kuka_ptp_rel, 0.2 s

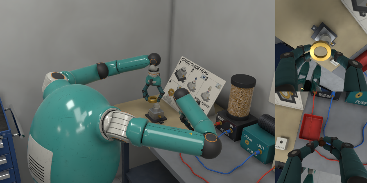R joints 57 75 -36 128 68 -90 154, 450 -269 992, 42 -2 -91, -4 -100 1, 11, tips 0 -15 145, 12 14 146, -12 13 146. L joints 86 31 -50 73 75 -106 165, 539 71 993, 0 0 -100, 34 -94 0, 48, tips 0 32 145, 12 -33 147, -12 -32 147. Torso joints 478. Base. Camera -679 -1024 1868, 63 63 -45, 71 -70 1

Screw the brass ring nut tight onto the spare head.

R: PTP_REL {A1 0.04, A2 -0.03, A3 -0.01, A4 0.05, A5 -0.01, A6 -0.06, A7 0.06}
R: GRIP(0.0)
L: PTP_REL {A1 1.13, A2 -2.09, A3 -0.65, A4 -5.21, A5 -1.06, A6 1.32, A7 -2.75}
L: GRIP(32.2)
